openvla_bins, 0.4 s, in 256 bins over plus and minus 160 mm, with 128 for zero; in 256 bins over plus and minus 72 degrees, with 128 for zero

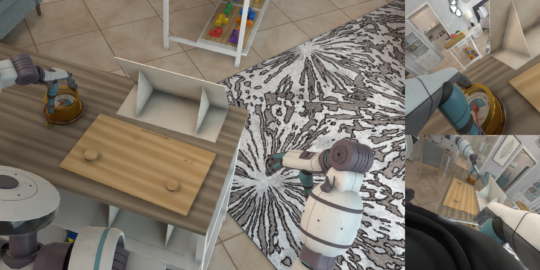R 262 148 1289, -7 65 76, -74 -55 40, 119, tips 21 -14 152, 30 130 154, 6 130 154. L -547 -147 1673, -4 66 75, -38 69 -62, 119, tips 22 17 150, 30 -133 153, 6 -132 154. Base. Camera 2143, 6 -65 -76

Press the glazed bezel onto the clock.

128 128 128 128 128 128 255 128 128 128 128 128 128 128 128 128 128 129 129 127 128 128 244 128 128 128 128 128 128 128 128 128 128 128 128
